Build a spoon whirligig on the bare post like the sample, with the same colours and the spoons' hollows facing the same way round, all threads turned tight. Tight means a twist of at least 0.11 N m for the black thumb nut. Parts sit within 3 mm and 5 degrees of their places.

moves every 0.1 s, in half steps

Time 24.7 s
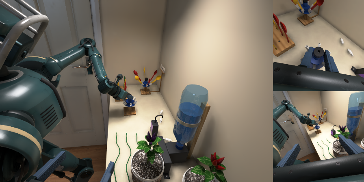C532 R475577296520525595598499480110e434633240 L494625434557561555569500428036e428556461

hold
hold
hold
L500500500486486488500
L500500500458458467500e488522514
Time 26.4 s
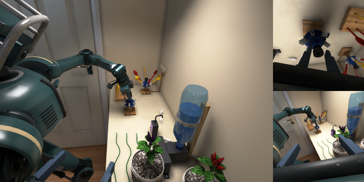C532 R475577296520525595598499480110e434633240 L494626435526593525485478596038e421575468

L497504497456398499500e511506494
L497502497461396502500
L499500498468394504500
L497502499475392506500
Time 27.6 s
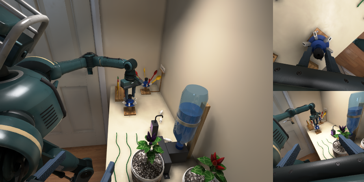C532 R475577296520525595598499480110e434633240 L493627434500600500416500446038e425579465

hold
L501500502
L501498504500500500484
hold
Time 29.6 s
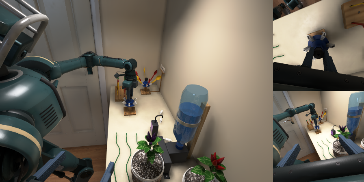C532 R475577296520525595598499480110e434633241 L493626434500600500551500586026e425578465

L503500503500618500500
L501500504500618500500e500496500
L503500503500616500500
L503500503500616500500
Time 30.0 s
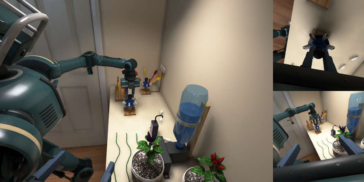C532 R475577296520525595598499480110e434632241 L493627434500600500596500526026e425578465

L503500503502618499500e497492503
L503500503502618499500
L503500503500618500500
L503500503500618500500
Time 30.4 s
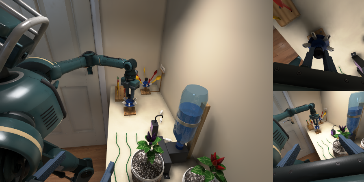C532 R475577296520525595598499480110e435633239 L493627434500600500575500434026e425577466

L503500503502618499500e498496501
L503500503500618500500
L503500503500610500500
L503500503502570499500
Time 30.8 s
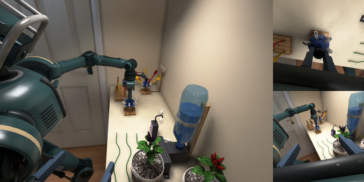C532 R475577296520525595598499480110e434633240 L493627434500600500503500400026e425577466

L503500503501526497500
hold
hold
L503500503500500500510
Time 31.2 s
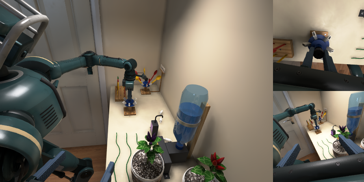C532 R475577296520525595598499480110e434633240 L493627434500600500498500400026e425577466

hold
hold
hold
L500500500502492499500
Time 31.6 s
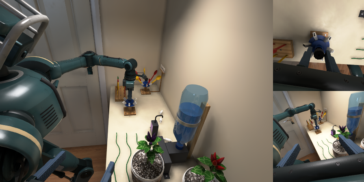C532 R475577296520525595598499480110e434633240 L494627434500600500499500400036e425577466

L498502501502450499500e500496500
L497502499500408500500
L497500499499388498500
L500500500500384500500e502500499
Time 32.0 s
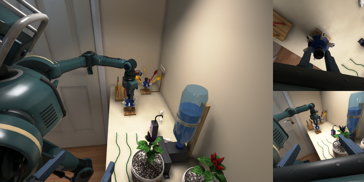C532 R475577296520525595598499480110e434633241 L493627434501600501562500422036e425577466

L500500500500384500500
L500500500500384500500
L500500500500382500500e500498500
L501500502500384500500
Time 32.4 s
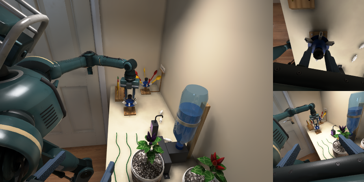C532 R475577296520525595598499480110e434633240 L493627434500600501600500498036e425577466

L500498500499384498500
L500500500499382498500
L500500500500382500500e502496499
L500500500498384501500
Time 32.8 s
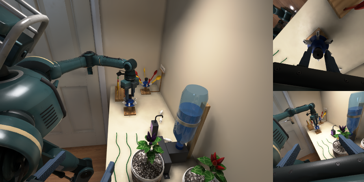C532 R475577296520525595598499480110e434633240 L493627434501600501572499569036e425577466

L500500500498384501500
L500500500500384500500
L500500500500384500500
L499500498500382500500e500500500
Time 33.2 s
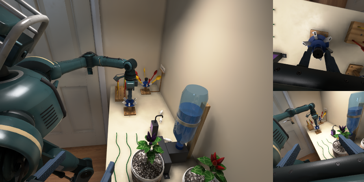C532 R475577296520525595598499480110e434633240 L493627434500600500482500598036e425578466

L500500500500382500500
L500500500500384500500
L500500500499384498500e500502500
L500500500499384498500
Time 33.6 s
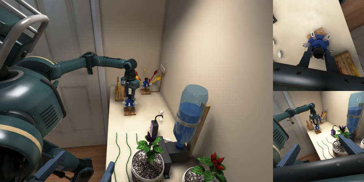C532 R475577296520525595598499480110e434633240 L493627434501600500419500558036e425579466

L500500500500382500500e500500500
L500502500500384500500
L500500500500384500500
L500500500500390500485e500498500
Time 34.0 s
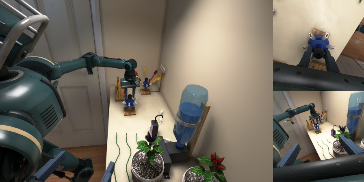C532 R475577296520525595598499480110e434633240 L493627434500600500407500463036e425579465

L500500500499432498500
hold
hold
L503500501500508500500
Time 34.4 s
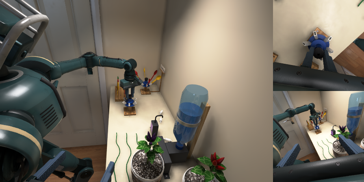C532 R475577296520525595598499480110e434633240 L493627434501600500416501446026e425579466

L503500501500550500494
L502500499500594500500
L502500499500614500500
L500500500500618500500e502496499
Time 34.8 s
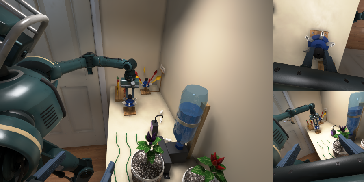C532 R475577296520525595598499480110e434633240 L493627434501600500400501501026e425579466

L500500500500618500500
L500500500500618500500
L500500500500616500500e502496499
L500500500500616500500
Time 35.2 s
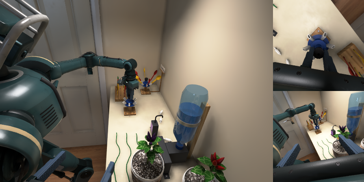C532 R475577296520525595598499480110e434633240 L493627434501600500446501584026e425579466

L500500500500616500500
L499500503502618499500e502496499
L499500503502616499500
L499500503503616501500
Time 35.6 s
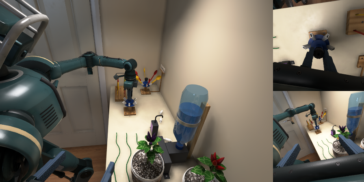C532 R475577296520525595598499480110e434633240 L493627434501600500532500595026e425578466

L499500503503616501500e502494499
L499500503500616500500
L499500503500618500500
L499500504502616499500
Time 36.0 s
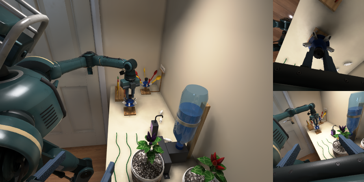C532 R475577296520525595598499480110e434633240 L493627434500600500593500535026e425578466

L499500504502616499500e500496500
L501500504502616499500
L501500504502616499500
L501500504502616499500e497494503
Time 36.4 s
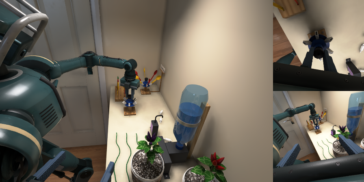C532 R475577296520525595598499480110e434633241 L493627434500600500587500451026e425578466

Re506502494 L501500504502616499500
L501500504500616500500
L501500504499616498500
L503500503501610497500
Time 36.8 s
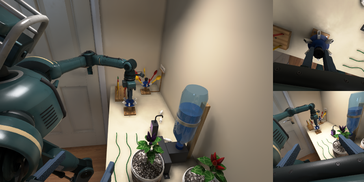C532 R475577296520525595598499480110e434633240 L493627434500600500528500404026e425577466

L503500503500568500500
L503500503500522500500
hold
hold
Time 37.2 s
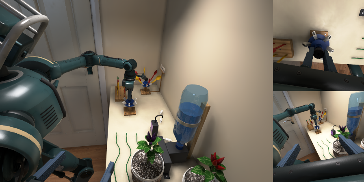C532 R475577296520525595598499480110e434633240 L493627434500600500498500400026e425577466

L503500501499500498510
hold
hold
hold
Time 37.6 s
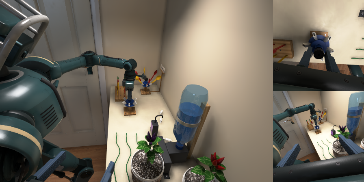C532 R475577296520525595598499480110e434633240 L493627434501600500497500400036e425577466

L498500501500472500500
L498502501500426500500
L498500501500394500500e502496499
L500500500500386500500
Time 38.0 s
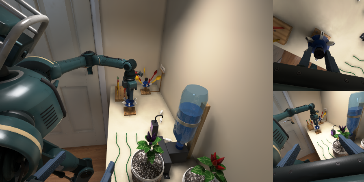C532 R475577296520525595598499480110e434633240 L493627434501600500553500415036e424577466

L500500500500384500500
L500502500500384500500
L500500500500382500500e500500500
L500498500500384500500
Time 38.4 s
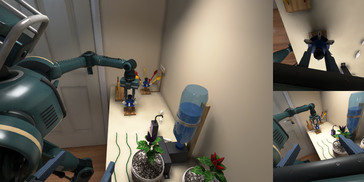C532 R475577296520525595598499480110e434633240 L493627434501600501597499477036e425577466

L500498500500384500500
L500500500498384501500e500500500
L500502500500384500500
L500500500500382500500
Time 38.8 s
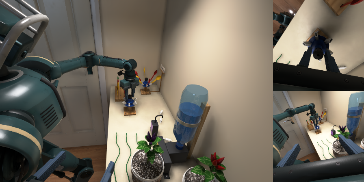C532 R475577296520525595598499480110e434633240 L493627434500600501580499560036e425578466

L499500498500382500500e500500500
L500500500500382500500
L500500500500384500500
L500500500500382500500
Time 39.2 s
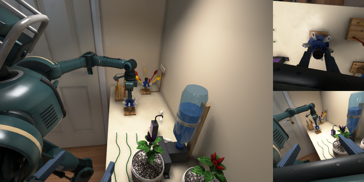C532 R475577296520525595598499480110e434633240 L493627434500600501493499600036e425578466

L500500500499384498500e500500500
L500500500499384498500
L500500500500384500500
L500500500498382501500e502500499
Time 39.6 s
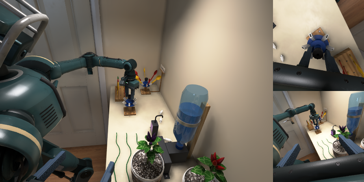C532 R475577296520525595598499480110e434633241 L493627434500600500418500558036e425579466

L500500500499384498500
L500500500500384500500
L500500500500384500500e500500500
L500500500500382500500
